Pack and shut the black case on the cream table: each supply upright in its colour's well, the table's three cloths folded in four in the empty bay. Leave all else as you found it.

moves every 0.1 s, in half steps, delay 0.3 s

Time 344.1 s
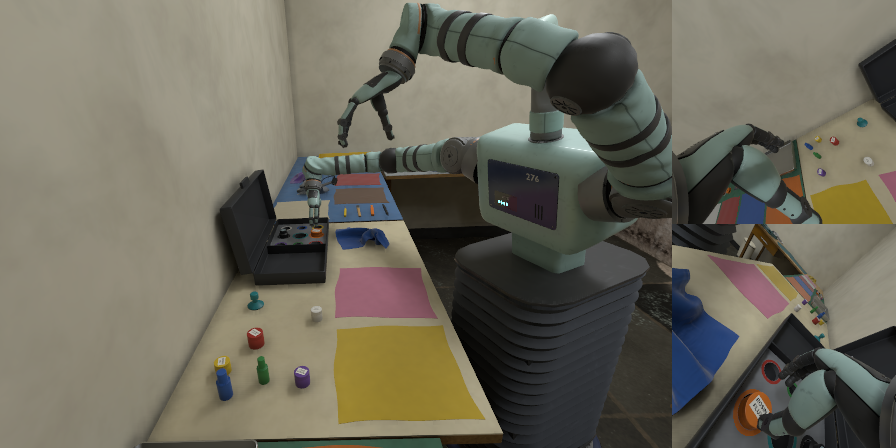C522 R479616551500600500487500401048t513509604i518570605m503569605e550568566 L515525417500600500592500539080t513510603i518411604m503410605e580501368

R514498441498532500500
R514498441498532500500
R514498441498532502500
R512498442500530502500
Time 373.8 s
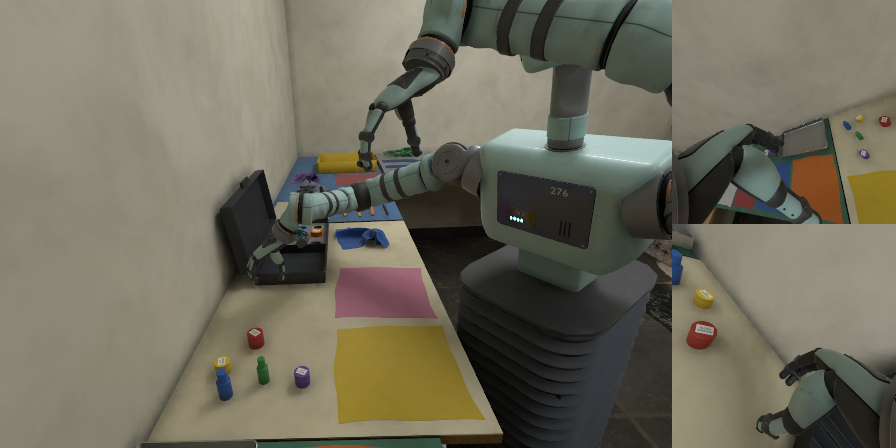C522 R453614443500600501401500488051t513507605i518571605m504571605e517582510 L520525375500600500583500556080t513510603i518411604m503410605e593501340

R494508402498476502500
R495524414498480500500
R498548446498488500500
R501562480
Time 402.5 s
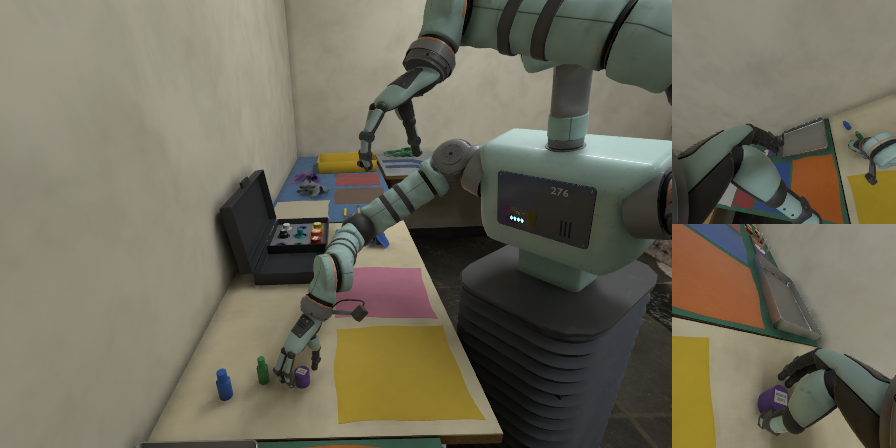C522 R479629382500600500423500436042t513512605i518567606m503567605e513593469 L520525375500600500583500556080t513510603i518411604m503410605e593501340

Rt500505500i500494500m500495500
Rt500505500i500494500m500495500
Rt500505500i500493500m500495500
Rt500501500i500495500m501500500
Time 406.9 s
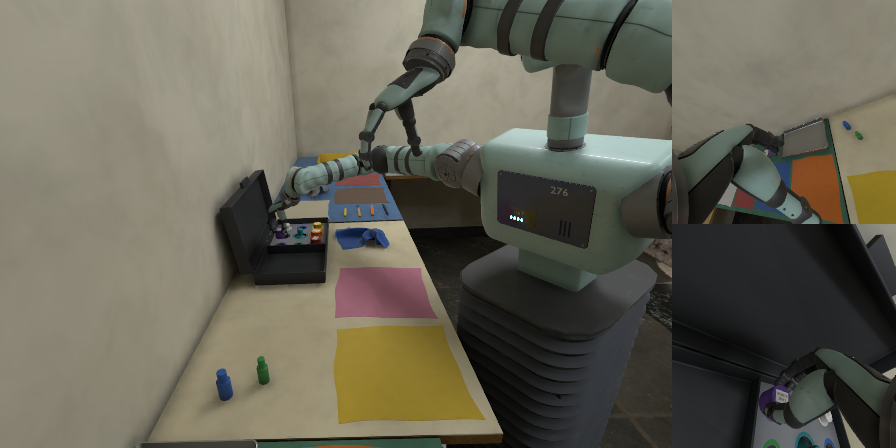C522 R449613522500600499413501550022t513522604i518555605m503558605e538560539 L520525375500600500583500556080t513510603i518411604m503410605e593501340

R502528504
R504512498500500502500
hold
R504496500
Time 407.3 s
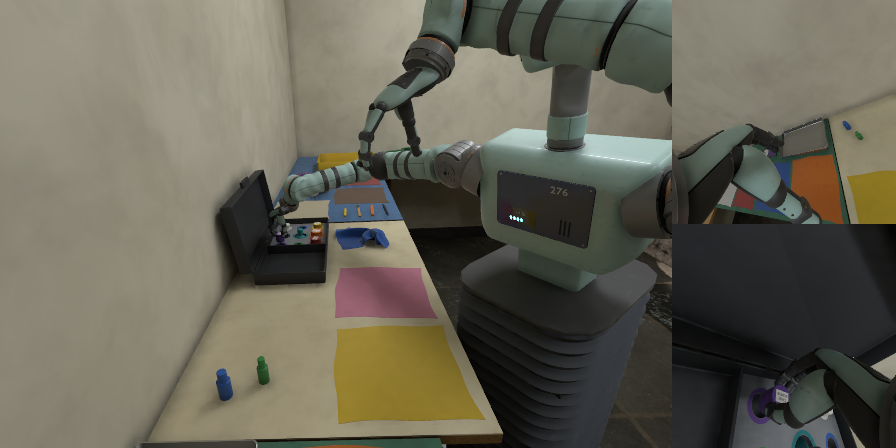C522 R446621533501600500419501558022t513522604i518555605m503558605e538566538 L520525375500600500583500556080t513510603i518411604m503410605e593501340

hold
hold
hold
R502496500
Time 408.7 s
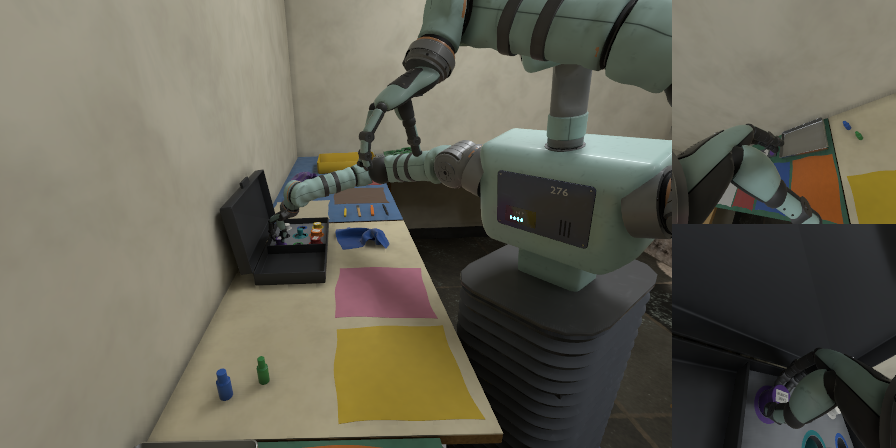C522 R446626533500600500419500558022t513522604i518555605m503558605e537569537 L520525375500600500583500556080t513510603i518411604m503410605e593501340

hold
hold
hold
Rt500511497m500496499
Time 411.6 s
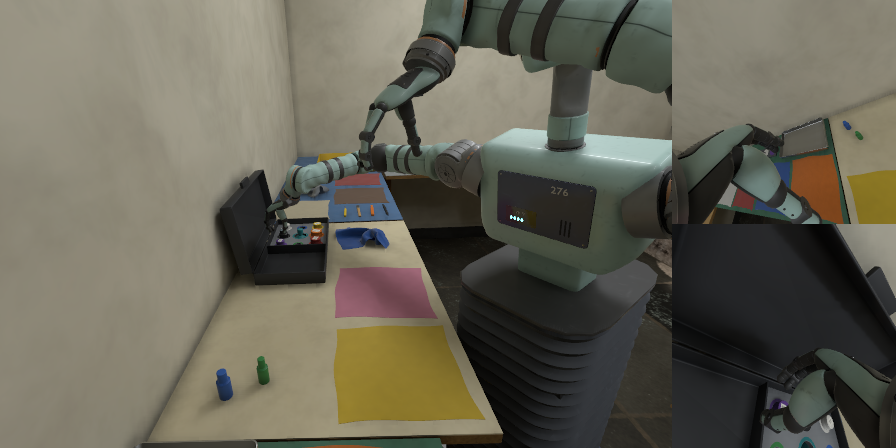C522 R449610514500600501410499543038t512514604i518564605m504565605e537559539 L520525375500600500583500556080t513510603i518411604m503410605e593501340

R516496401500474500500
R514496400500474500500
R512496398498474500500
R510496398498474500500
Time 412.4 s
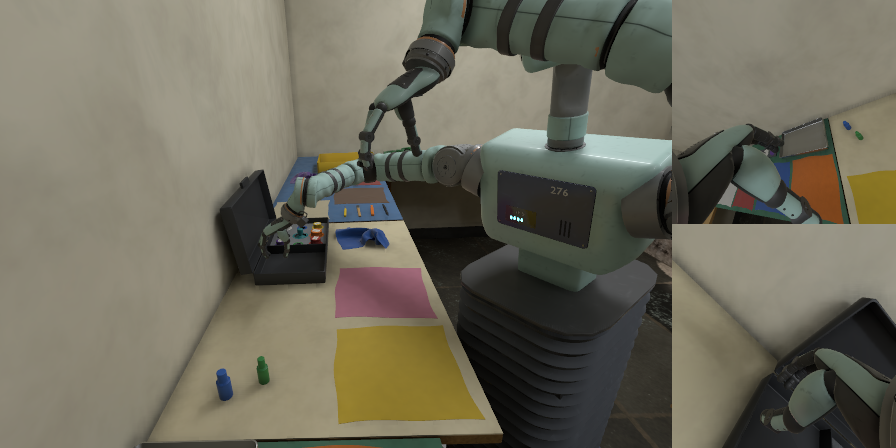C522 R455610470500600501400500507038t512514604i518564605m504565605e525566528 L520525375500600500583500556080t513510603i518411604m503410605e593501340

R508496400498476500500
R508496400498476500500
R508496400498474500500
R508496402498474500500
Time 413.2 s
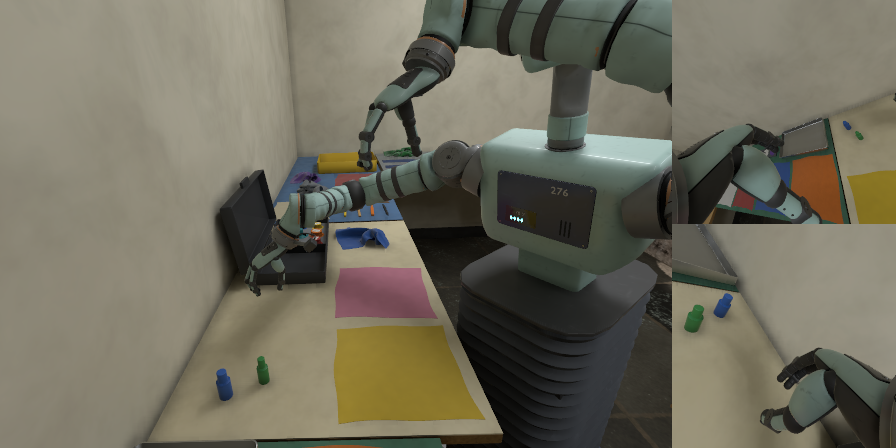C522 R457611426501600500405501470038t512514604i518564605m504565605e511579500 L520525375500600500583500556080t513510603i518411604m503410605e593501340

R508496400498476500500
R508500404498476502500
R507520416498480502500
R507542434500484500500
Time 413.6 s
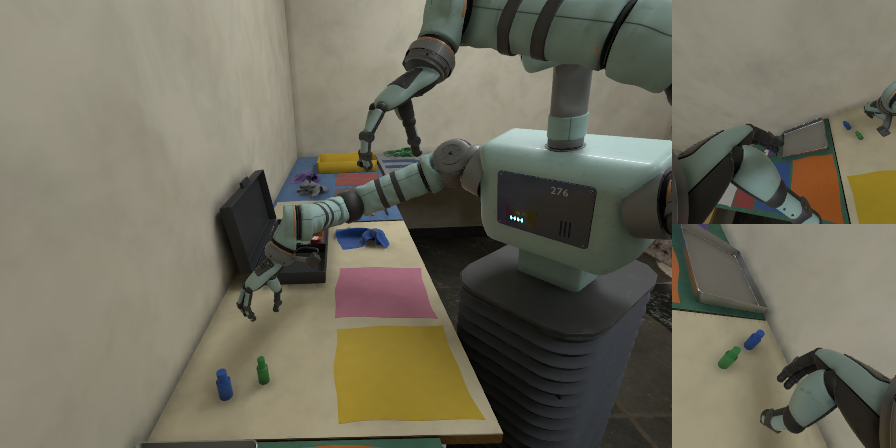C522 R459611404501600500412501453038t512514604i518564605m504565605e508581482 L520525375500600500583500556080t513510603i518411604m503410605e593501340

R505560464
R502564490498498502500
R502550502
R502532504
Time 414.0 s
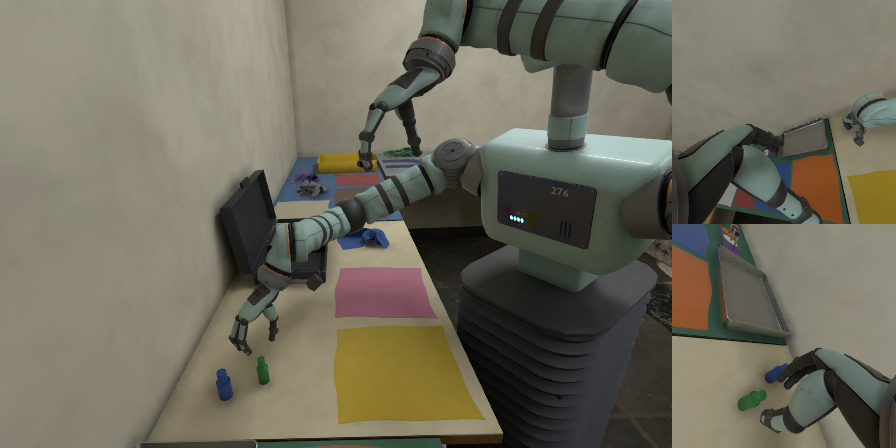C522 R460614387500600500419501441038t512514604i518564605m504565605e508582466 L520525375500600500583500556080t513510603i518411604m503410605e593501340

R504512502
hold
R502498500
hold
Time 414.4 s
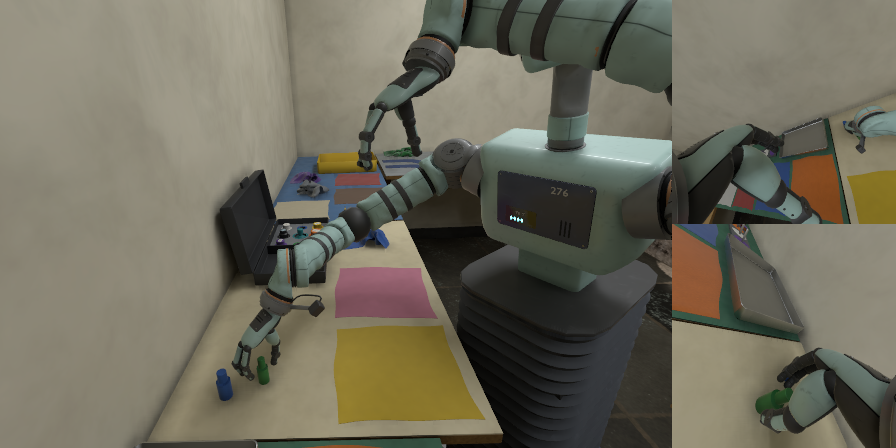C522 R460626384500600500421500439038t512514604i518564605m504565605e510587465 L520525375500600500583500556080t513510603i518411604m503410605e593501340

hold
Rt500503500i500497500m500497500
Rt500505500i500495500m500495500
Rt500505500i500495500
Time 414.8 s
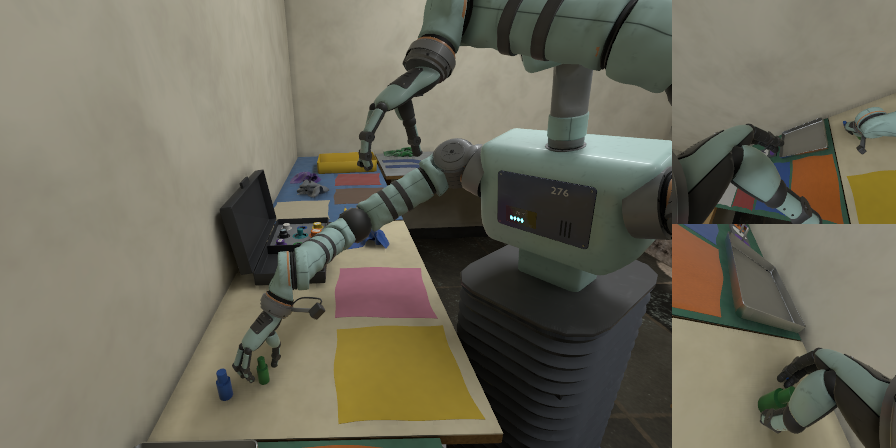C522 R460628384500600500421500439038t512514604i518564605m504565605e511587465 L520525375500600500583500556080t513510603i518411604m503410605e593501340

Rt500505500i500494500m500495500
Rt500504500i500494500m500495500
Rt500504500i500494500m500495500
Rt500504500i500494500m500495500
Rt500505500i500494500m500495500
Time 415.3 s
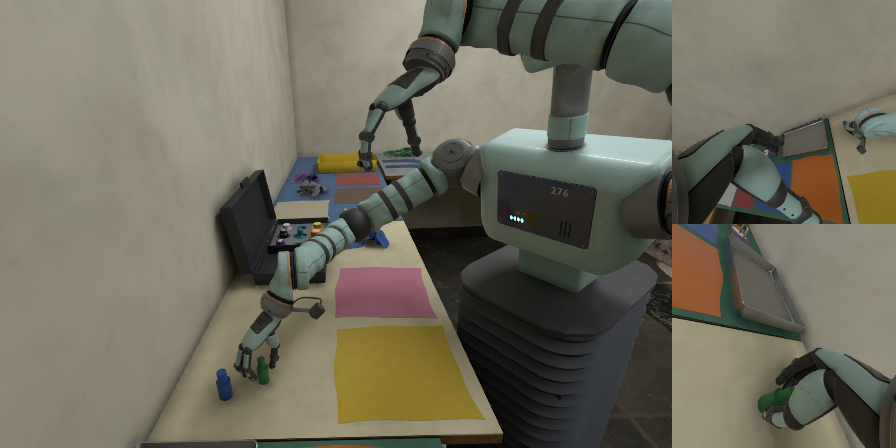C522 R460628384500600500421500439027t513519605i518559605m504559605e511587465 L520525375500600500583500556080t513510603i518411604m503410605e593501340

Rt500505500i500494500m500495500
Rt500502499i500498499m500499499
Rt501508498i499495498m500499499
Rt501513496i499493497m500497498
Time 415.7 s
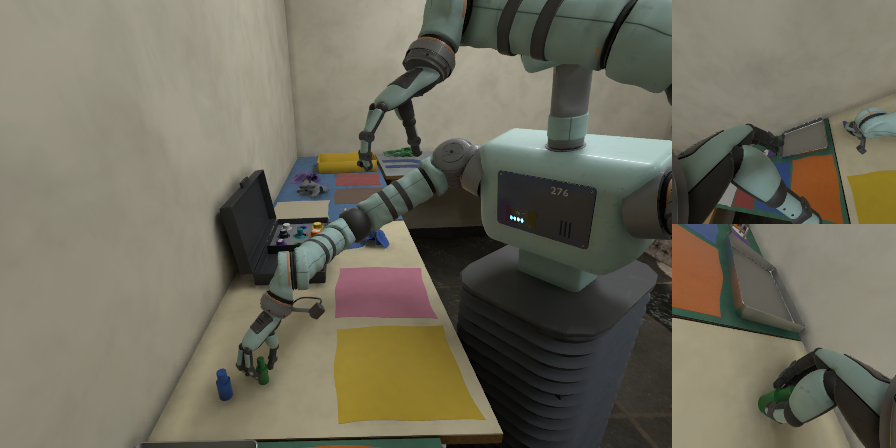C522 R460628384500600500421500439017t513523605i518552606m504554605e511587465 L520525375500600500583500556080t513510603i518411604m503410605e593501340

Rt501510497i499494498m500497499
Rt501510497i500493498m500496499
hold
hold
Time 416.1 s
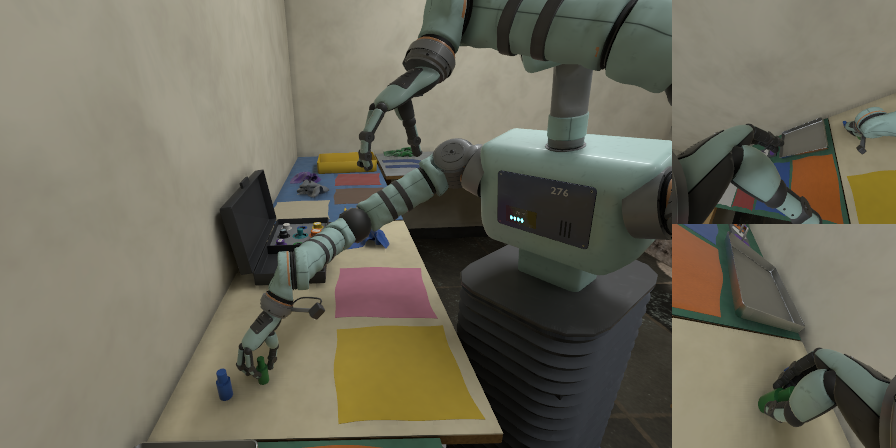C522 R460628384500600500421500439015t513524604i518551605m503553605e511587465 L520525375500600500583500556080t513510603i518411604m503410605e593501340

R504480502
R504462504
R502434508
R501416518500504500500
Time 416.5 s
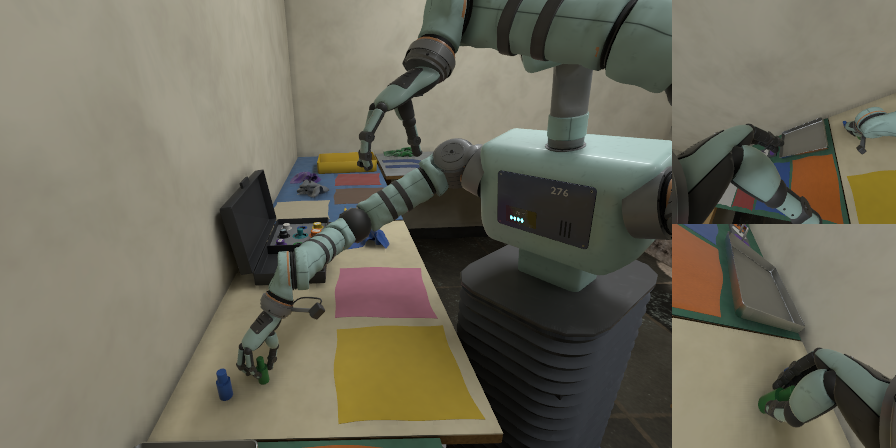C522 R460628384500600500421500439015t513524604i518550605m503553605e511587465 L520525375500600500583500556080t513510603i518411604m503410605e593501340

R504432550500514500500
R505464582500522500500t501511497i499493497m500495498
R502486598500526500500t501513497i499492497
R504496602502528498500m501494498
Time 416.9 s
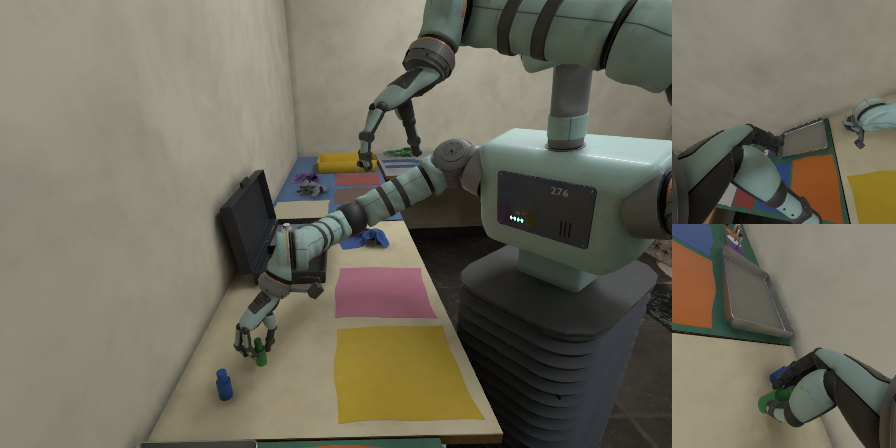C522 R460615386500600499420500440014t513524604i518550605m503553605e508583468 L520525375500600500583500556080t513510603i518411604m503410605e593501340

R504498602502530498500t501514496
R504498600500530500500
R504498602500530500500
R504498602502528500500
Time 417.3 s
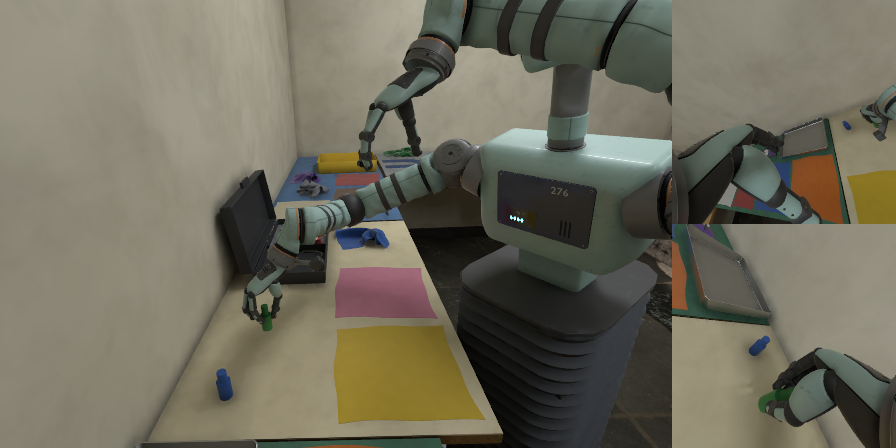C522 R460611406500600500410500456014t513524604i518549605m503553605e509583484 L520525375500600500583500556080t513510603i518411604m503410605e593501340

R504498602502528498500
R504498602502530498500
R502498602502530500500
R502498602502530500500
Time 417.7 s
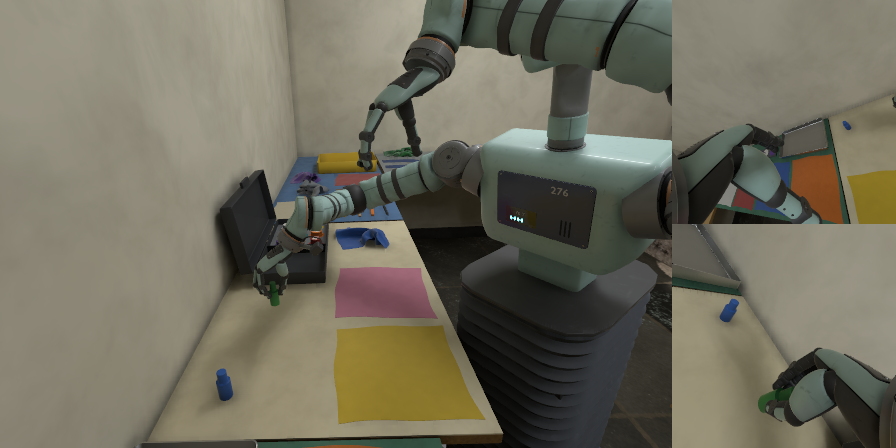C522 R460611428499600499403499476014t513525604i518550605m504553606e513580502 L520525375500600500583500556080t513510603i518411604m503410605e593501340

R504496602500530500500
R504496602500528500500
R504498600502528498500
R504496600502528498500
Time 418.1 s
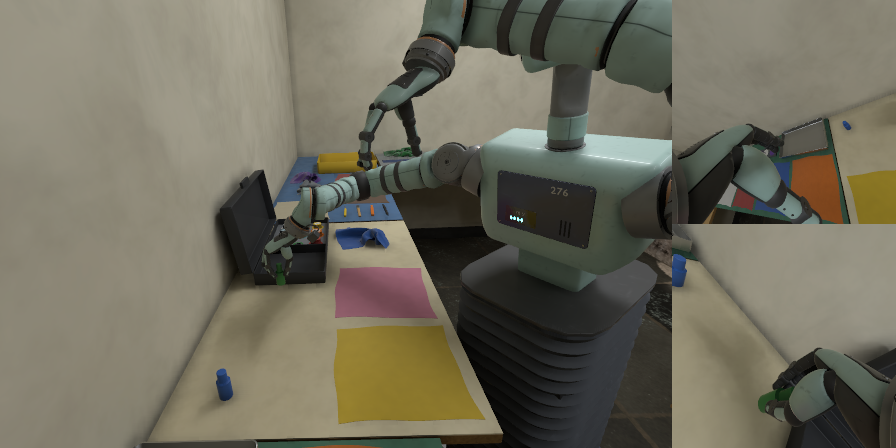C522 R461611450500600500400500498014t513525604i518550605m504553606e519574517 L520525375500600500583500556080t513510603i518411604m503410605e593501340

R504496600502528500500
R504496602502530500500
R504496602500530500500e537472534
R504496600500530500500e537486530
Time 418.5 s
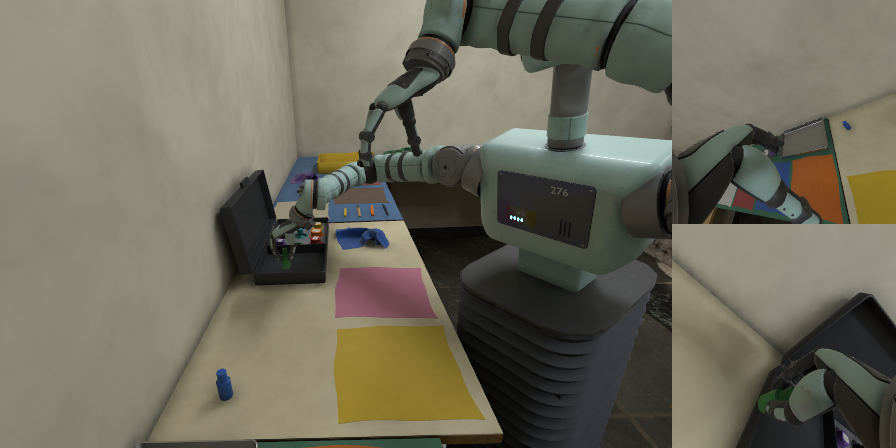C522 R461611473500600500402500520014t513525604i518550605m504553606e527564530 L520525375500600500583500556080t513510603i518411604m503410605e593501340

R504498600502528500500e539498528
R504496602502528500500e539504526
R506498604502530500500e535510521
R506498602502530500500
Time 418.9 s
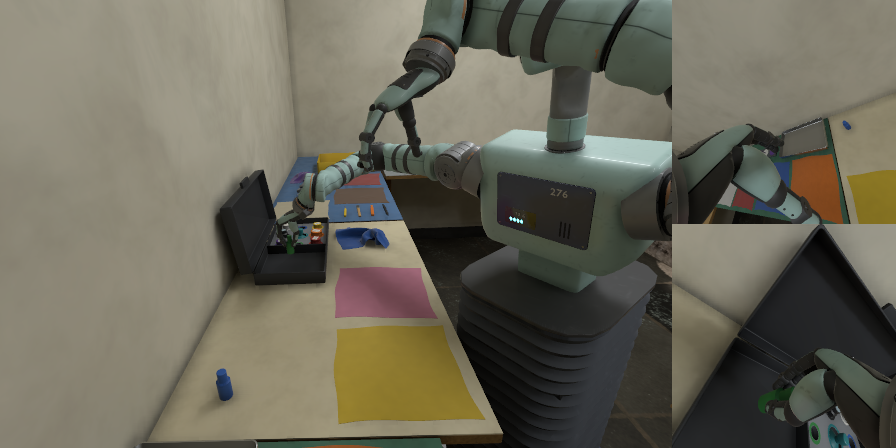C522 R461611495500600499409501541014t513525604i518550605m504553606e536557538 L520525375500600500583500556080t513510603i518411604m503410605e593502340

R504500600502528500500
R504506596502528500500
R505528572502520500500
R504548542502512500500
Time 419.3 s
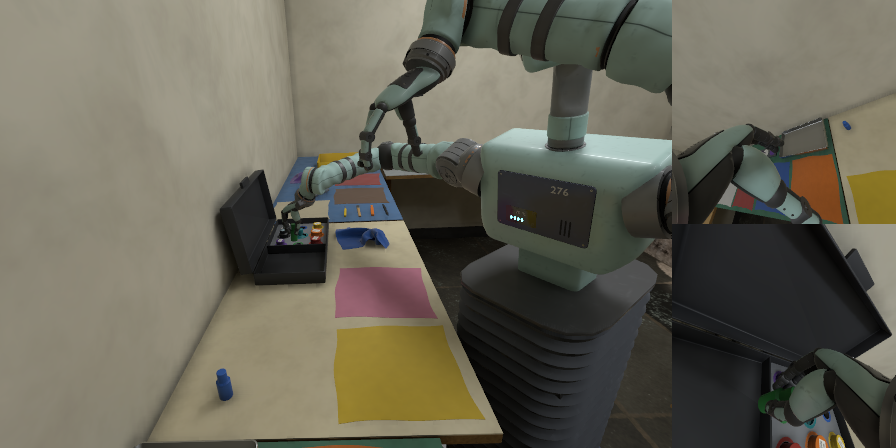C522 R461611517500600499419501559014t513525604i518550605m504553606e544559543 L520525375500600500583500556080t513510603i518411604m503410605e593501340

R503544520
R502528506
R502512500t501511497i499494498m500494497
Rt500509498i499495499m500495498
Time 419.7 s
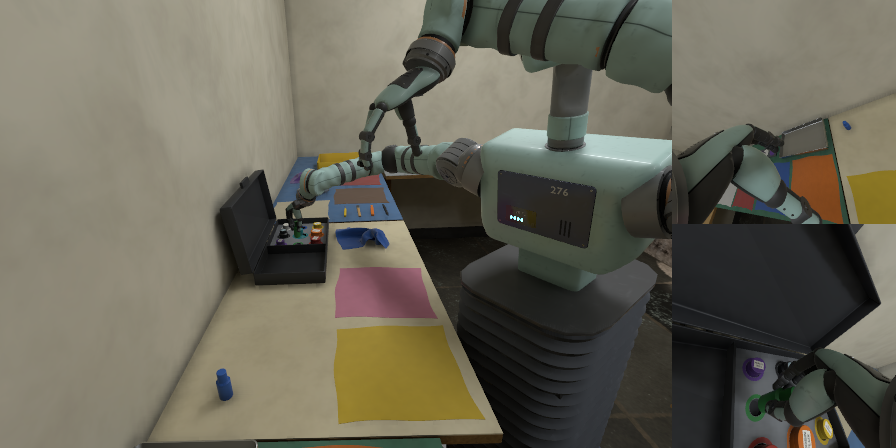C522 R462617533500600500429500571014t513525604i518550605m504553606e548562545 L520525375500600500583500556080t513510603i518411604m503410605e593501340

hold
Rm500495498
hold
R504500498
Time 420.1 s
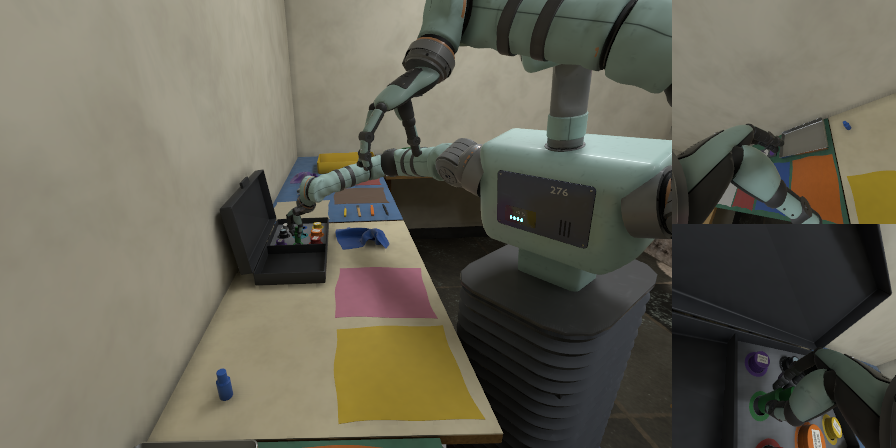C522 R462622534500600500430500571014t513524604i518550605m504553605e548565544 L520525375500600500583500556080t513510603i518411604m503410605e593501340

R504502498
R502504500
R502506500
R502506500
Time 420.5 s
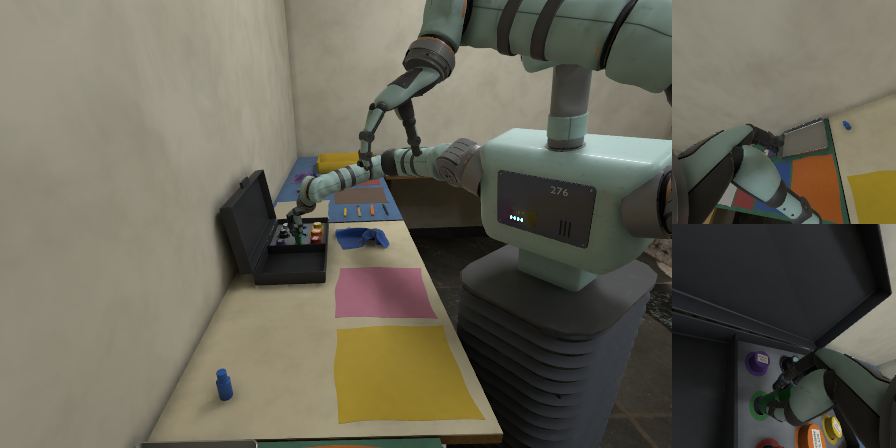C522 R462622534500600500430500571015t512524605i518550606m503553605e548565544 L520525375500600500583500556080t513510603i518411604m503410605e593501340

R502506500
R502506498
R504506498
R504506500
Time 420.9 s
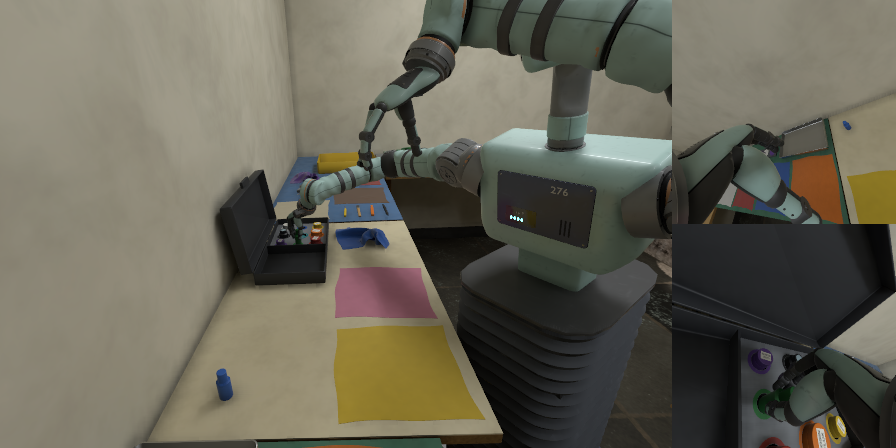C522 R462624534500600500430500571015t512524605i518550606m503553605e547566544 L520525375500600500583500556080t513510603i518411604m503410605e593501340

R504504500
R502500500
R502498500
hold
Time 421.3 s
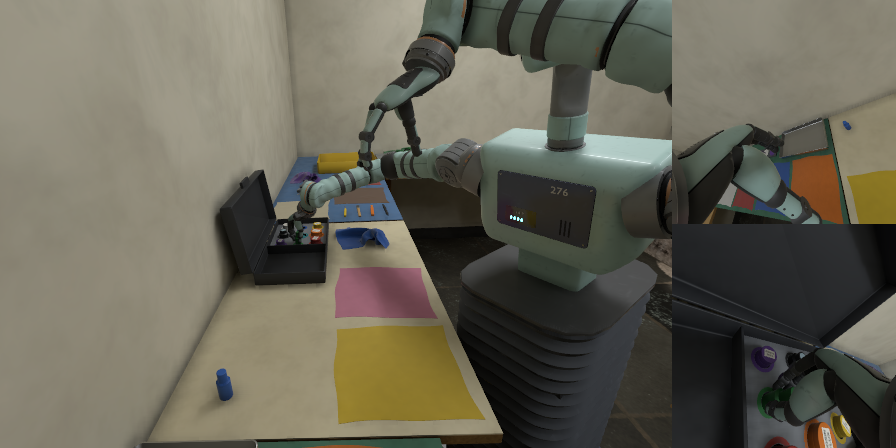C522 R462626534500600500430500571015t512524605i518550606m503553605e547567544 L520525375500600500583500556080t513510603i518411604m503410605e593501340

hold
Rt500506499i500497499m500497499
Rt500501500i500499500m500499500
Rt500499500i500501500m500501500
Rt500499500i500502500m500502500
Rt500498500i500502500m500503500
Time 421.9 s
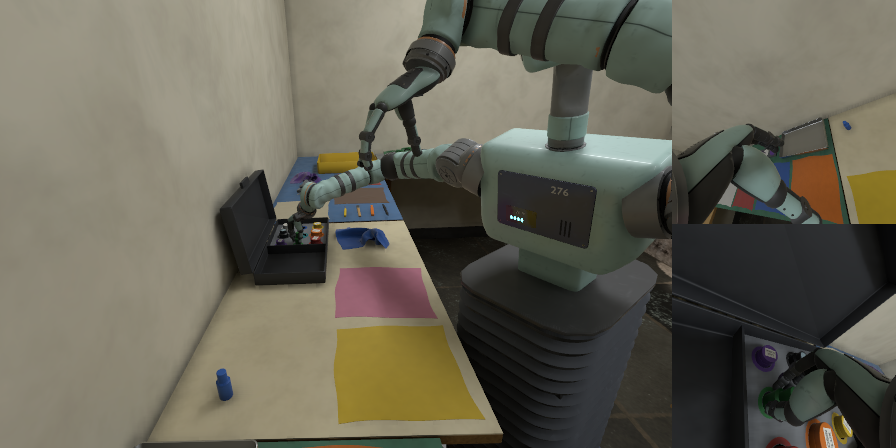C522 R462627534500600500430500571015t512524605i518550606m503553605e547567543 L520525375500600500583500556080t513510603i518411604m503410605e593501340

Rt500498500i500503500m500503500
Rt500494500i500509500m500506500
Rt500497500m500504500
hold
hold
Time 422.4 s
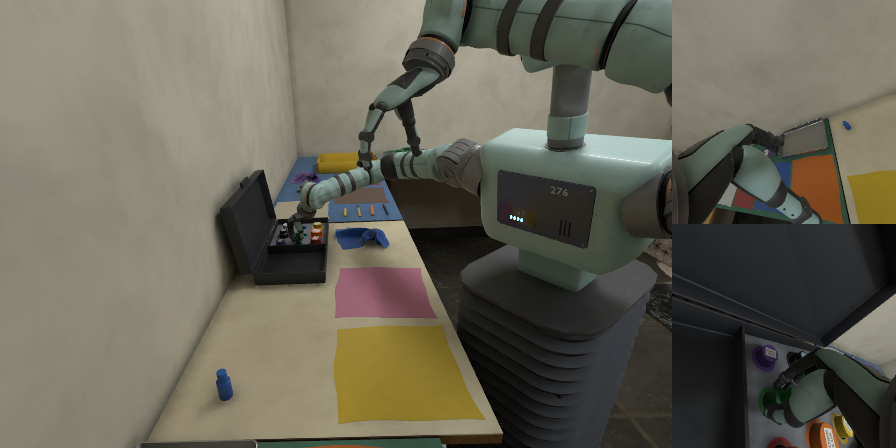C522 R461627534500600500430500571021t512521605i518553606m503556605e547568543 L520525375500600500583500556080t513510603i518411604m503410605e593501340

hold
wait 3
R504482500t501498500i500502500m500503500
R504462498t501494500i500506500m500507500
R504434496
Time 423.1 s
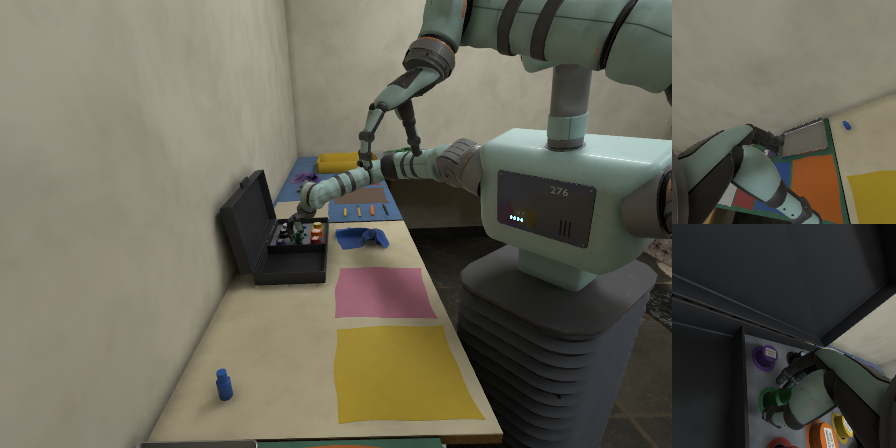C522 R462627534500600500430500571029t512518605i518560606m503560605e547568543 L520525375500600500583500556080t513510603i518411604m503410605e593501340

R502414488500498500500
R500428460500490500500
R495454428500482500500
R492478410500478500500
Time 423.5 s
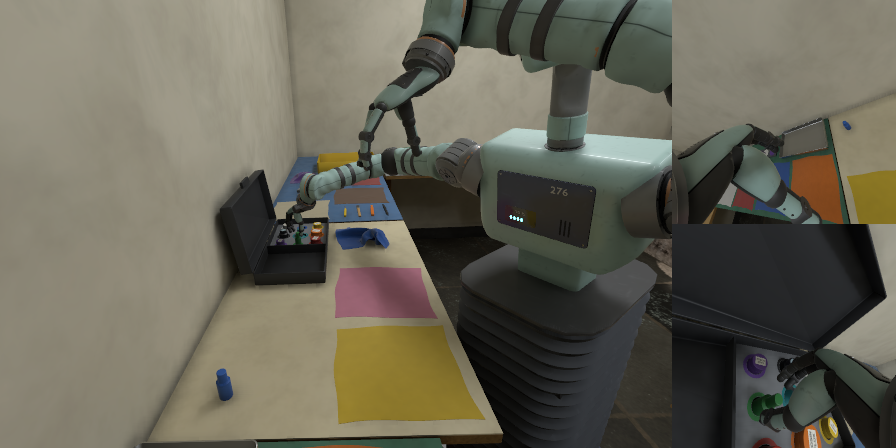C522 R462617533500600500430500571040t513513605i518566606m503566605e548564544 L520525375500600500583500556080t513510603i518411604m503410605e593501340

R490490402500476500500
R490494400500474500500
R492496402498474500500
R492496402498476500500
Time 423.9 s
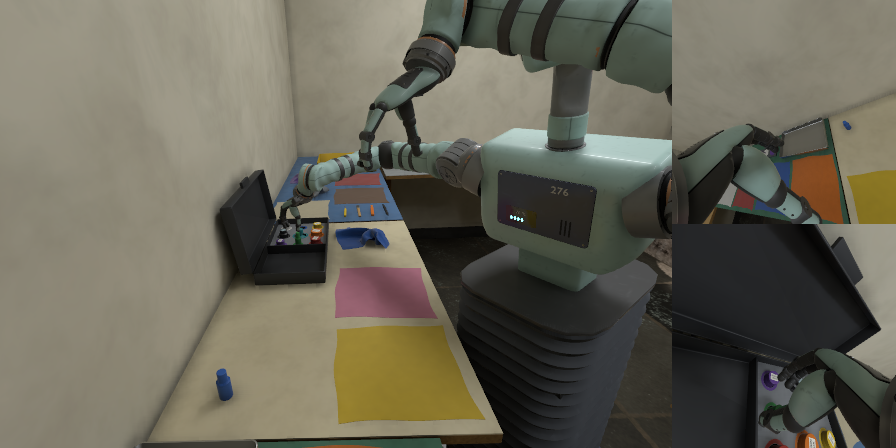C522 R460609517500600501421500561042t513512605i518566606m503567605e544558543 L520525375500600500583500556080t513510603i518411604m503410605e593501340

R492496402498476500500
R490496402498474500500
R490496400498474500500
R490496400498474500500
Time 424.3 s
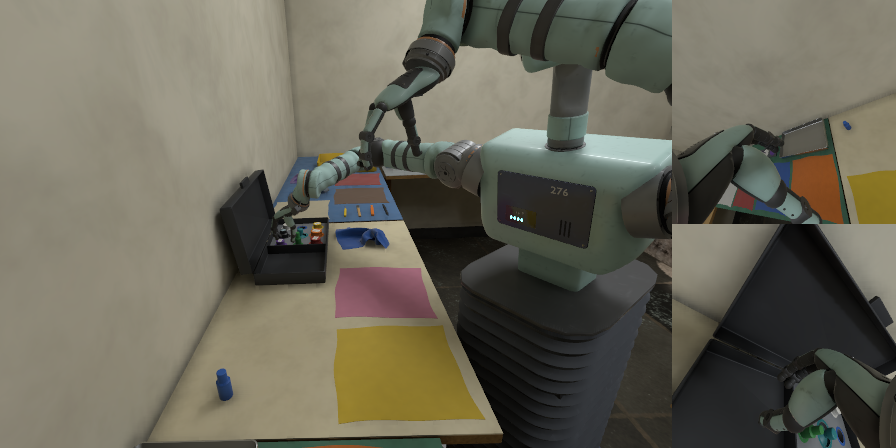C522 R457609495500600501411500545042t513512605i518566606m503567605e534554537 L520525375500600500583500556080t513510603i518411604m503410605e593501340

R492496400498474500500
R492496400498474500500
R492496400498474502500
R492496402500476502500
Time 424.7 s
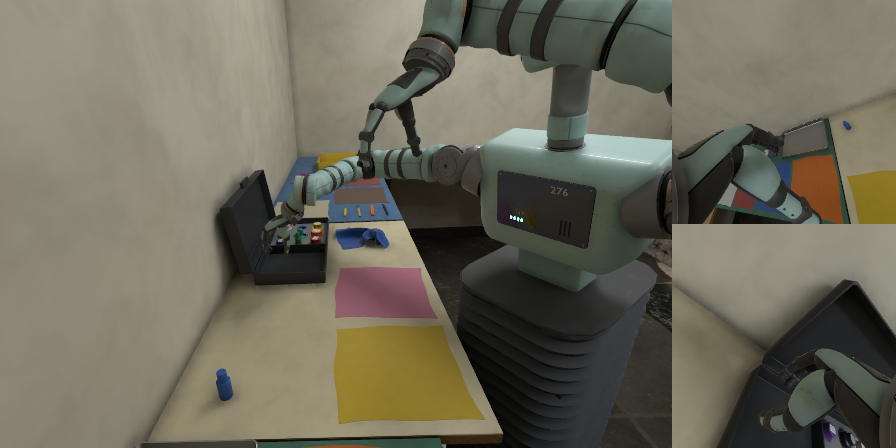C522 R455609474501600501404500527042t513512605i518566606m503567605e525561528 L520525375500600500583500556080t513510603i518411604m503410605e593501340

R492496402500476500500
R490496402498474500500
R490496402498474502500
R492496402498476502500
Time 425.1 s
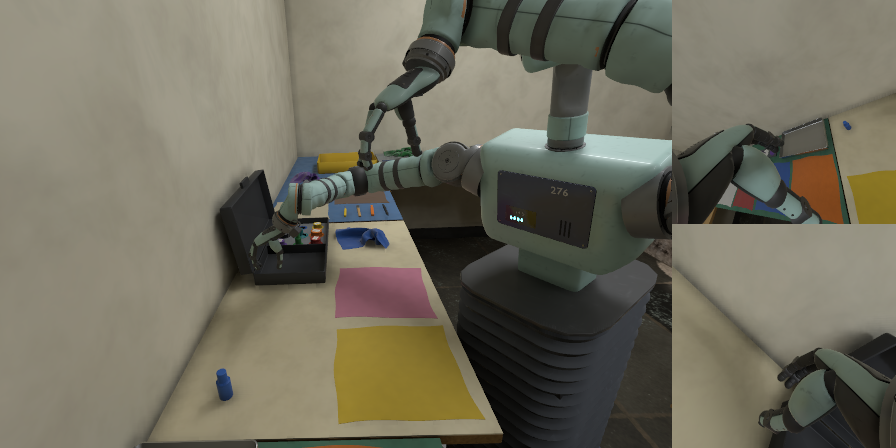C522 R452609452500600501400500508042t513512605i518566606m503567605e516571515 L520525375500600500583500556080t513510603i518411604m503410605e593501340

R492494402498476502500
R492496404500474502500
R492496404498474500500
R492496402498476500500
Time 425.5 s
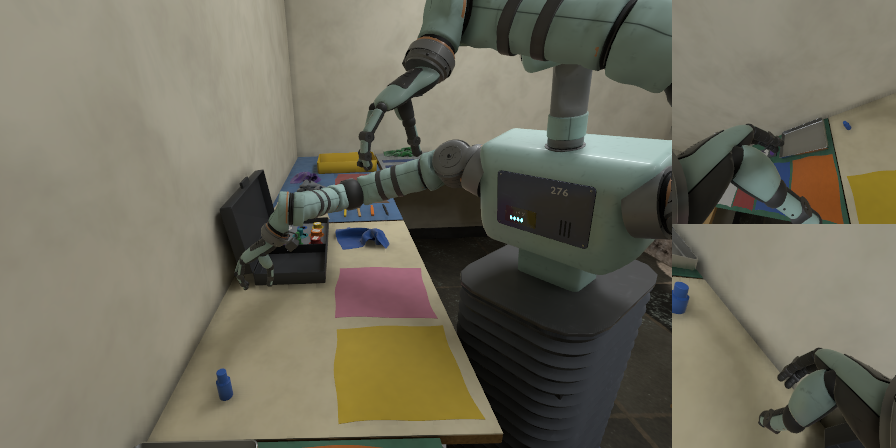C522 R450609430500600500401500489042t513512605i518566606m503567605e510577499 L520525375500600500583500556080t513510603i518411604m503410605e593501340

R490496402498476502500
R490498404498476502500
R492496404498476502500
R492498404500476502500
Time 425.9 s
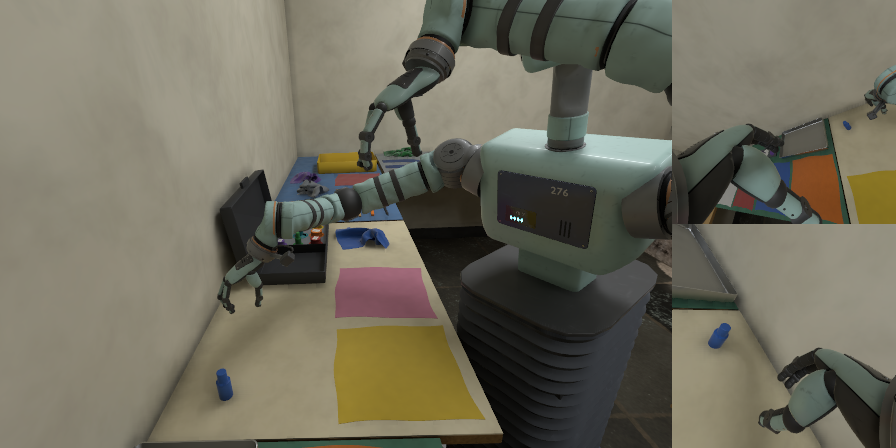C522 R447609408501600501405501470042t513512605i518566606m503567605e506578481 L520525375500600500583500556080t513510603i518411604m503410605e593501340

R492502406500476500500
R493524422498480500500
R494550444498486502500
R497566472498492502500
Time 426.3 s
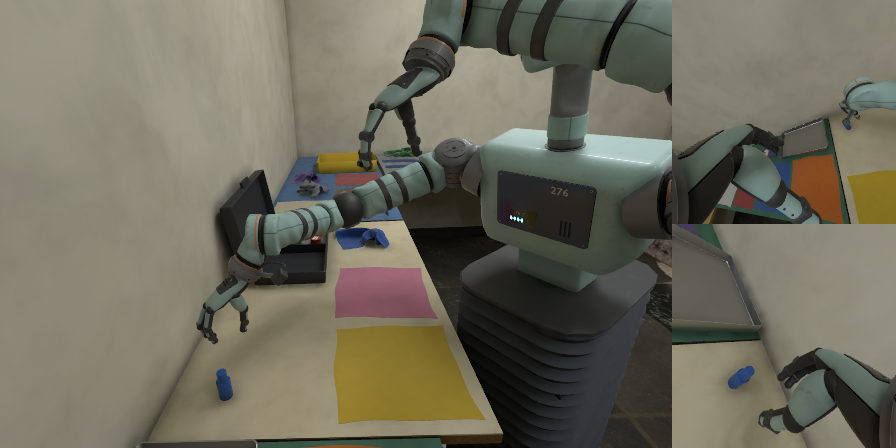C522 R445609389500600501411500455042t513512605i518566606m503567605e506575461 L520525375500600500583500556080t513510603i518411604m503410605e593501340

R500568494
R502554504
R504530504
R504512504
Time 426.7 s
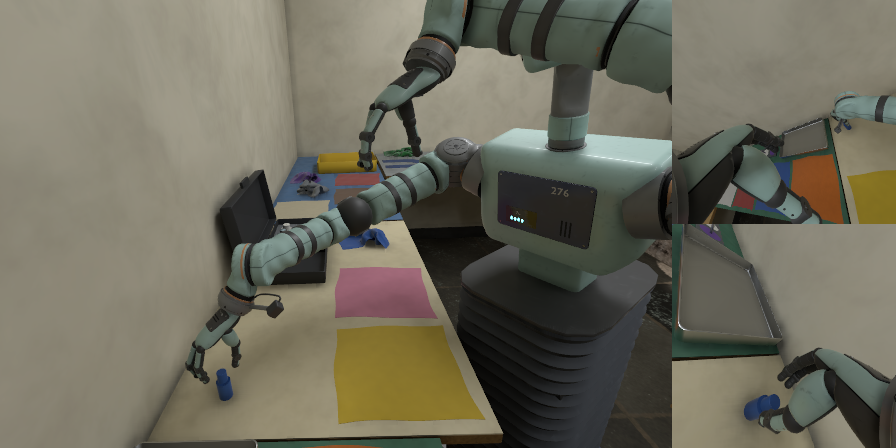C522 R443618375500600501417501444042t513512605i518566606m503567605e510573446 L520525375500600500583500556080t513510603i518411604m503410605e593501340

hold
hold
hold
hold
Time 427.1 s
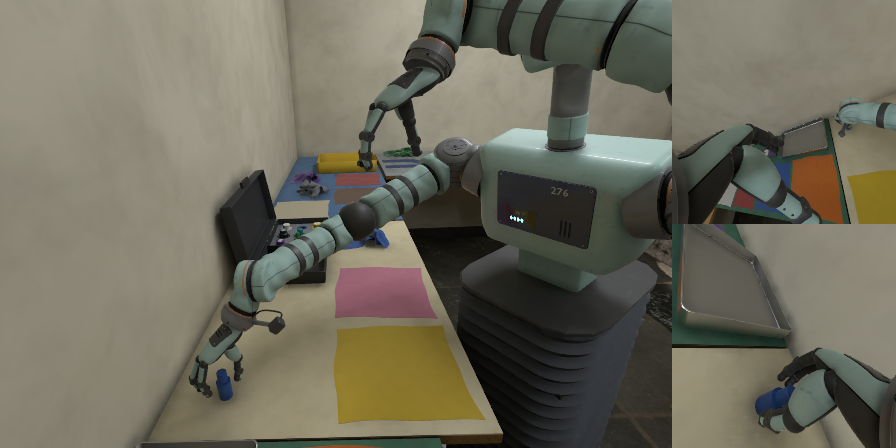C522 R443627375500600500417500444042t513512605i518566606m503567605e511576444 L520525375500600500583500556080t513510603i518411604m503410605e593501340

hold
R508496504
hold
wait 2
Rt500508500i500494500m500495500
